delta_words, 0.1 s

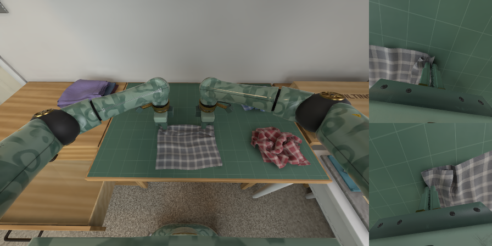R 89 507 387, -1 100 0, -1 0 -100, 2. L -90 505 384, 1 100 1, 1 -1 100, 5. Base. Head 0 52. Camera 1322, 0 78 62, 100 0 0

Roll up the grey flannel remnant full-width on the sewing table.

R up 5 tipaway 1 open 1 L up 2 near 2 tipaway 1 close 1 B500500500 E500500
